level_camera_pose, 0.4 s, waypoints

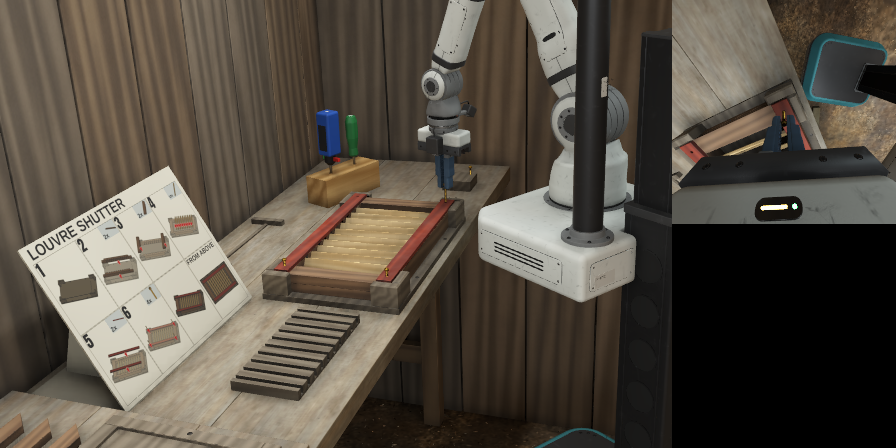R 195 663 1914, 0 100 0, 74 0 -67, 8. Base. Camera 769, -3 36 93, 100 7 0
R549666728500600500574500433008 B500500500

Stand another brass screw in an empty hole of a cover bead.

R549666729500600500574500433000
